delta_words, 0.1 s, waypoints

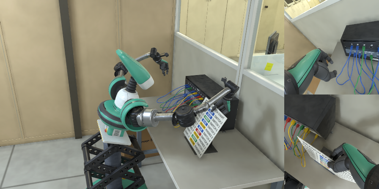R 449 773 1474, -69 70 17, 71 62 32, 2, tips 15 37 124, 21 55 125, 3 54 125, -12 52 121, -28 51 108. L 192 722 2025, 19 98 -12, -54 0 -84, 14, tips 15 -26 124, 15 -67 125, 7 -43 74, -10 -40 66, -21 -39 59. Base. Camera 1776, 0 41 91, 100 0 0

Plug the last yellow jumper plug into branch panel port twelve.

R right 1 cw 1 open 9t500494500i500506500m500508500r500507500l499507500 L down 1 open 1t500501501i499500500m499500499r500499499l500500500 B500500500
